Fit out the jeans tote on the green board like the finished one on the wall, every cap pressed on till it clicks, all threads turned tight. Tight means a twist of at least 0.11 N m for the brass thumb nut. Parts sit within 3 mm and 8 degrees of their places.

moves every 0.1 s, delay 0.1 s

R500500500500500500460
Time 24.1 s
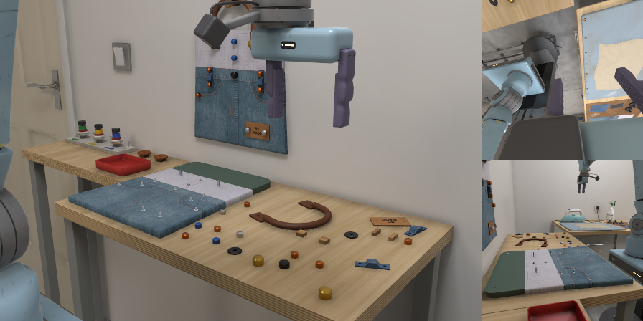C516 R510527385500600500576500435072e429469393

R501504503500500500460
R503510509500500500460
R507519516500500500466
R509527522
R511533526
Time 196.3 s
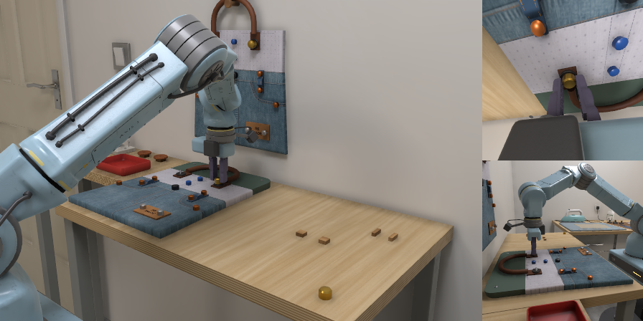C516 R488592525500600500424500565019e478513449

R500500500500508500500
R499500499500521500500
R498501499500535500500e488490504
R497501498500546500500e474480510
R496501499500552500500e470479513
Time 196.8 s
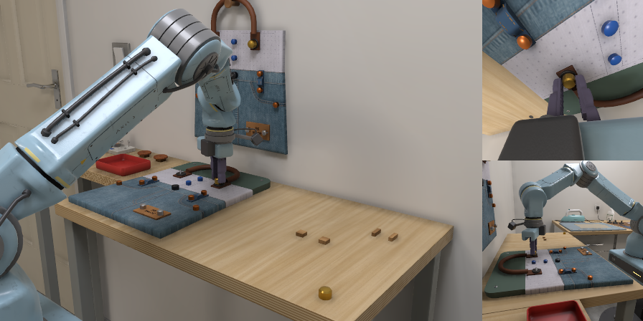C516 R488592524500600500454500589019e476511450

R496501499500553500500e476485510
R496501500500552500500e483491508
R496501501499552500500e486494507
R497501502499552500500e487495508
R497501503499554500500
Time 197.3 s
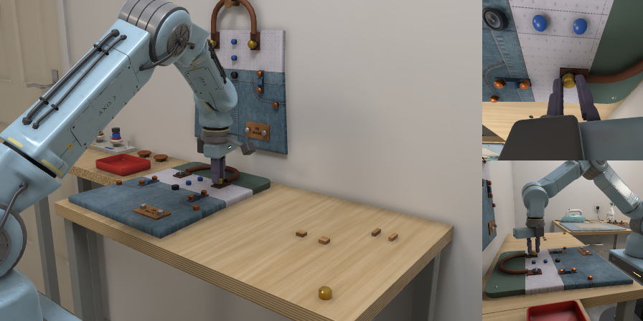C516 R485592524500600501550500586019e464503455

R498501503499554500500
R498501504499555500500
R499501504499554500500
R500501504499554500500
R501501504500554500500
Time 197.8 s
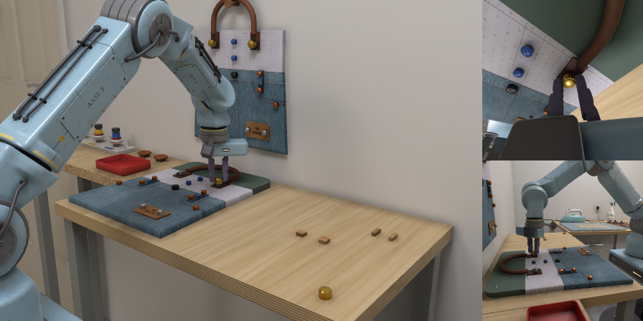C516 R484592526500600500600500501019e456501460

R502501504500555500500
R502501503499555500500
R503501503499555500500
R504501502500554500500
R504501501500553500500
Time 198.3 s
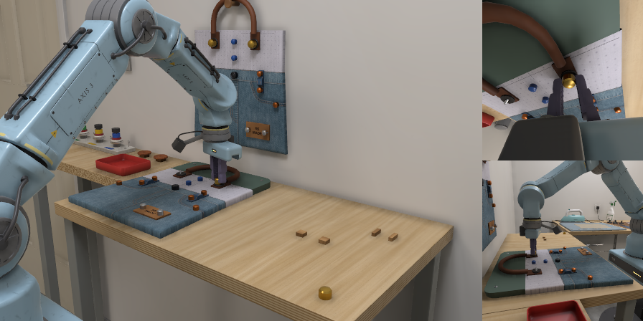C516 R485592528501600500551500414019e448502466

R504501501500554500500
R504501500500555500500
R504501499500554500500
R504501498500554500500
R504501497500554500500
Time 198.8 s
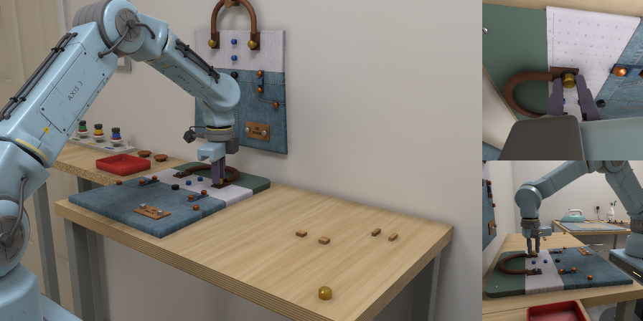C516 R488592528501600500452501412019e441504472

R503501497500554500500e490504507
R502501496500554500500
R502501496500555500500
R501501496500555500500
R500501496500555500500
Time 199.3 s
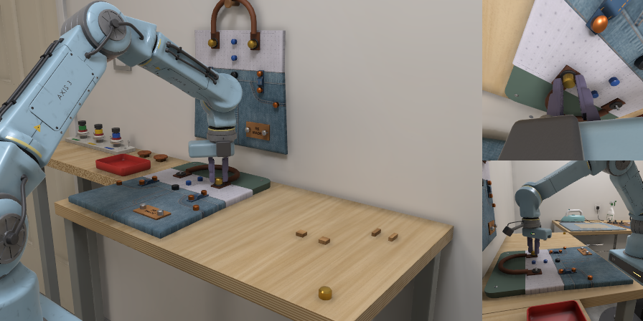C516 R489592526501600500400501496019e434506476

R499501496500551500500
R499501497500542500500
R499501498500531500500
R500501499500516500500
hold
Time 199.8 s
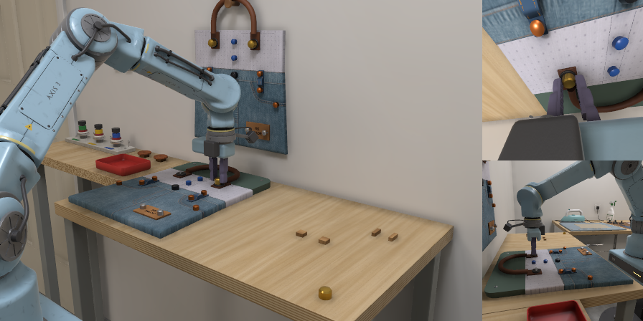C516 R488592525500600500425500567019e427509481

hold
R501500500500499500510
R501500500500499500507
R500500500
hold
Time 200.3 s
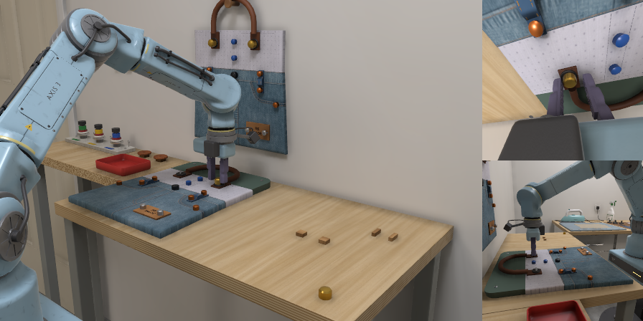C516 R488592525500600500426500567027e427509481

R500500500500499500500
R501500500500489500500
R503500501500476500500
R504500502500463500500
R503501504500453500500
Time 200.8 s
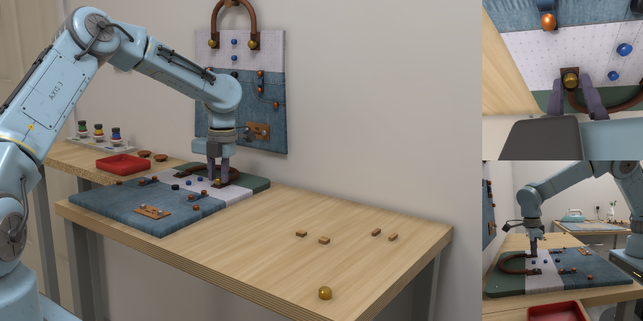C516 R489592525501600500412501547026e428509480

R501500505500449500500
R500500506500447500500
R499500506500447500500
R498500505500449500500
R496500503500455500500
